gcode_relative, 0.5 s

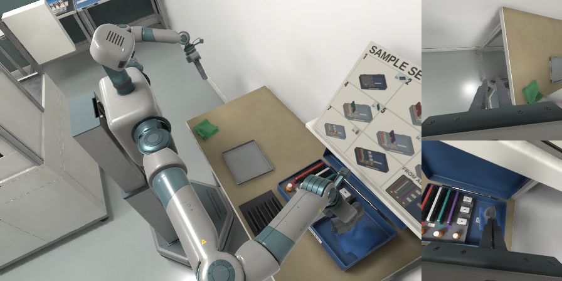R 554 -618 204, 51 -15 -85, 6 -98 20, 3. L 461 469 117, 14 -42 -89, 0 -90 43, 23. Base. Camera 135 -803 1078, 12 63 -77, 90 -40 -18

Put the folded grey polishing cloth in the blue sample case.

T1 G91 G1 X37.7 Y-50.2 Z-38.1 A-4.3 B0.0 C-0.2 S3.2
T2 G91 G1 X0.0 Y-0.3 Z0.2
